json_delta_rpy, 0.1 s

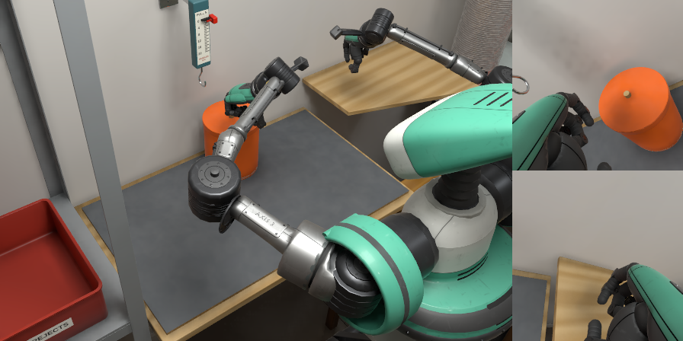R 599 -345 263, 4 -3 -100, 88 -48 5, 11, tips 17 29 106, 18 66 108, 6 43 74, -10 40 66, -22 39 60. L 578 36 260, 5 1 -100, -98 -20 -5, 32, tips 16 -14 108, 16 -79 109, 6 -43 74, -10 -40 65, -21 -39 60. Base. Camera -294 696 1111, 57 -46 -68, -61 -79 3

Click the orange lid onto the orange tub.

{"done": true}
